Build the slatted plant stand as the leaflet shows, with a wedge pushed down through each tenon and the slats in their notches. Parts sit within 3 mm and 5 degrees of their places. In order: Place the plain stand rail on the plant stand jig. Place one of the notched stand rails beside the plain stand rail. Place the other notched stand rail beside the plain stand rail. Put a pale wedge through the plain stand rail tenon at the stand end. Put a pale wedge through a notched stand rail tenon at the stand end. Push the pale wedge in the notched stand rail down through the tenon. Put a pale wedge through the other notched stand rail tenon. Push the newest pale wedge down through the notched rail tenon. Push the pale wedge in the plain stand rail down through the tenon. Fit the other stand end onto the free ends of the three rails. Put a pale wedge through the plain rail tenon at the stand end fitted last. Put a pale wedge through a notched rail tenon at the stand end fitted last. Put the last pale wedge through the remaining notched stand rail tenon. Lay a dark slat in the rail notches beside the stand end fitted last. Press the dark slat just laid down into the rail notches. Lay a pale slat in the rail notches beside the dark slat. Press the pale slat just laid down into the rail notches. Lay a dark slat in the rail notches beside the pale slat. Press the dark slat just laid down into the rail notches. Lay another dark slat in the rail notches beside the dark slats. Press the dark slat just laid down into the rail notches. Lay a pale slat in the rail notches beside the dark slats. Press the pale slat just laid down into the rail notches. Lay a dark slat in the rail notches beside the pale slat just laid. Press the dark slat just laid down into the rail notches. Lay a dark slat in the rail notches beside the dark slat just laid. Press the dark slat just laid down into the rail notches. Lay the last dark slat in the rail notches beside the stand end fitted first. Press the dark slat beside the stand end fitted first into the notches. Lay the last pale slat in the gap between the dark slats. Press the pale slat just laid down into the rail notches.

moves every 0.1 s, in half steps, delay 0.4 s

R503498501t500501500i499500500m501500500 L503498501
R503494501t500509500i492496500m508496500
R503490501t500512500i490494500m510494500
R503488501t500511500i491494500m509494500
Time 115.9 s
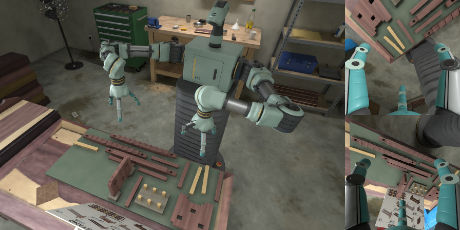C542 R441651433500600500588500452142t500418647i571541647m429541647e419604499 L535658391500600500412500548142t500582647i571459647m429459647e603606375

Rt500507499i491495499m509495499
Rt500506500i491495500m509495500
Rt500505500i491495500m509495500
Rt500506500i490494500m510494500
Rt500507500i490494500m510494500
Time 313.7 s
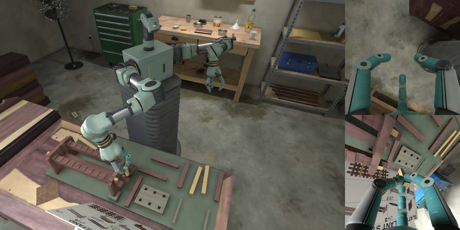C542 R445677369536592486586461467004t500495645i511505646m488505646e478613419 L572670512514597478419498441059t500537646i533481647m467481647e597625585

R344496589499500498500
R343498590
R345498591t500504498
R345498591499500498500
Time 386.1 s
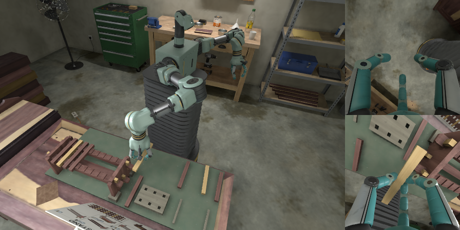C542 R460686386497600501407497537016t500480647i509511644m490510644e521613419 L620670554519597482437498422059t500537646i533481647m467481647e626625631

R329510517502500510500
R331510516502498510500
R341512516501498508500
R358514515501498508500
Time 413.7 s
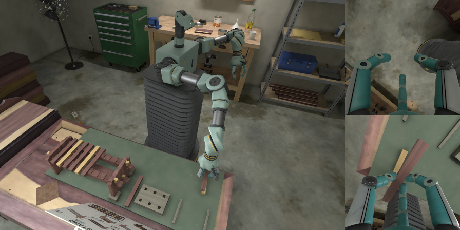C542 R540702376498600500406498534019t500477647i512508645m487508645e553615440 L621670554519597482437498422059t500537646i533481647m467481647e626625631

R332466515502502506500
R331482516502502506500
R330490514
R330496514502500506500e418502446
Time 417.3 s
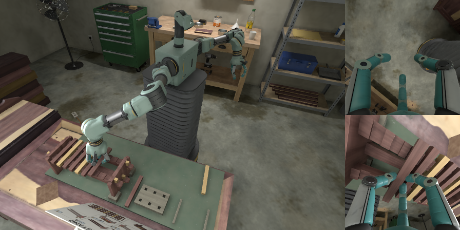C542 R414697387486599505407485534019t500477647i512508645m487508645e483616412 L620670554519597482437498422059t500537646i533481647m467481647e626625631

hold
R496502502502502499500
R494506501503504501500
R494510502
R498510501
R503506501
R503504501t500510496i500496499m500496499
Rt500503499i500498500m500498500
Rt500499500i501500500m499500500
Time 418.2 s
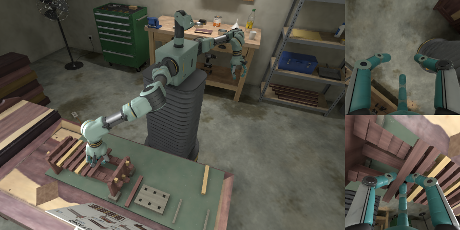C542 R414698387485599507408484536019t500477647i512508645m487508645e482617411 L620670554519597482437498422059t500537646i533481647m467481647e626625631

R501500502t500498500i502501500m498501500
Rt500497499i504501500m496501500
Rt500497499i504502500m496502500
Rt500497500
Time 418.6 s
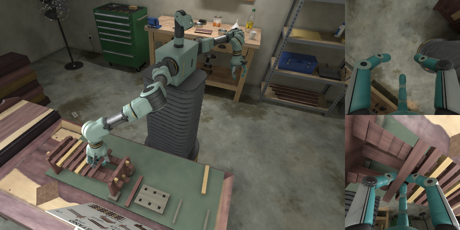C542 R414699387485599507408484536020t500476647i512509645m487509645e482618411 L620670554519597482437498422059t500537646i533481647m467481647e626625631

Rt500500501i502501500m498501500
Rt500501500
hold
R499494503
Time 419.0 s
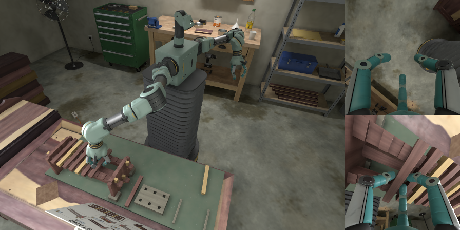C542 R414699386485599507408484536028t500472646i516511645m484511645e482618411 L620670554519597482437498422059t500537646i533481647m467481647e626625631

R503480501
R506466504497500499500t500498501i505502501m496502501
R516462517486498497500t500498500i507503501m494502501
R522466536474496496500t500498500i507503501m494502501
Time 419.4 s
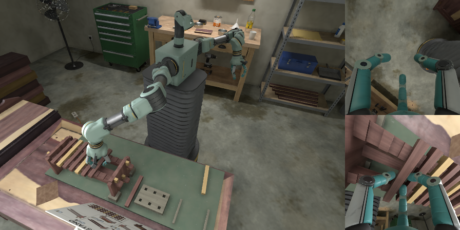C542 R414699386485599507408484536029t500473646i517511645m483511645e482618411 L620670554519597482437498422059t500537646i533481647m467481647e626625631

R534476559456494493500i504502501m496502501
R539482575447494492500i502501501
R542488582442494492500m498501501
R538492577446494495500i501500500
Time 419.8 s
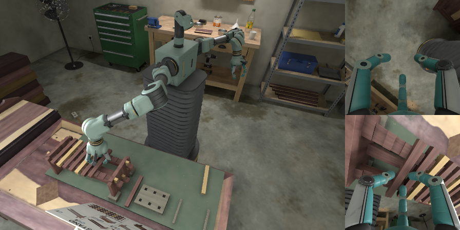C542 R416695388487599501407487536038t500472647i522514646m478513646e485613412 L620670554519597482437498422059t500537646i533481647m467481647e626625631

R528506560457496497500
R516520537471496499500
R506526513
R499526498495498498500
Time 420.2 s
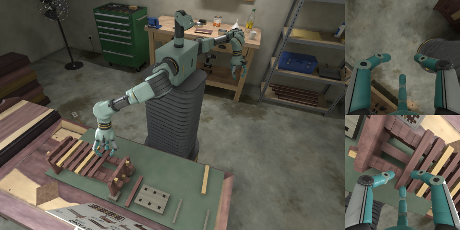C542 R423692399492595470406503534041t500471646i525515647m475515647e487599417 L620670554519597482437498422059t500537646i533481647m467481647e626625631

R495514489
R493506488
R492500486
R494498487
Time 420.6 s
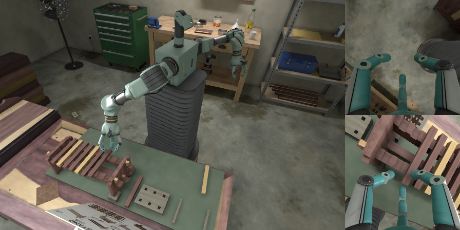C542 R425696403493590458406507532042t500471646i525514646m475515647e482598418 L620670554519597482437498422059t500537646i533481647m467481647e626625631

hold
hold
Rm503500499
R497498499
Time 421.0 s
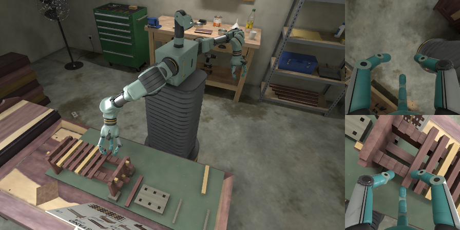C542 R424697400493590458406508532042t500471646i525514646m474514647e481599417 L620670554519597482437498422059t500537646i533481647m467481647e626625631

Rm504500499
hold
Rm505500499
Rm506500499
hold
Rm507499499
hold
Rm507499499
R494498502m508500499 B501499501
R490498507498500501500 B503498502
R485498511498502501500 B504498503
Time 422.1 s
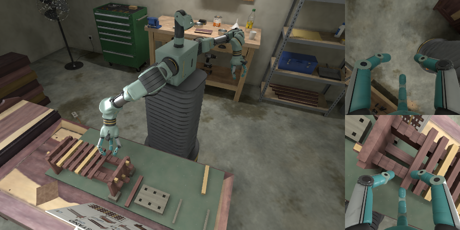C542 R424697400493591458406508532043t500471646i525514646m473515647e481599417 L621670554519597482437498422059t500537646i533481647m467481647e626625631

R480498515m509499498 B506497504
R475498522 B507496506
R471498528500502500500 B509494507
R465500530500504500500m510498497 B509494508
R462498534 B511493509
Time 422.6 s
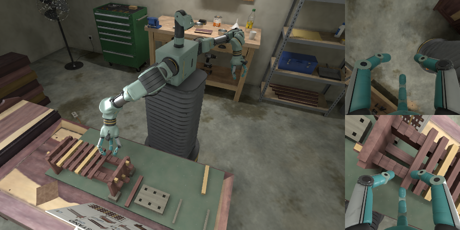C542 R424697400493590458406508532043t500471646i525514646m473515647e482599416 L621670554519597482437498422059t500537646i533481647m467481647e627625631

R458498538498504501500m511497497 B512493510
R455498543498504501500m511497497 B513492511
R454498544498504501500 B514492511
R451500547498504501500m512496496 B515492512
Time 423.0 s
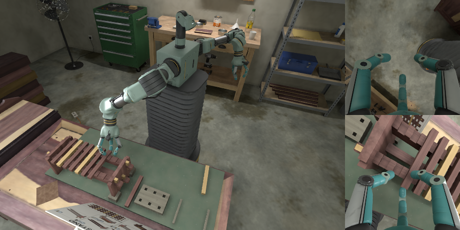C542 R425697400493591459406508532044t500471646i525514646m473516647e482601411 L623670552520597483439498421059t500537646i533481647m467481647e627625629

R449500548498504501500m513495496 B515492512
R448498551498506501500 B515491512
R446498552m513494496 B515490512
R444498552497506499500m514494495 B516490513
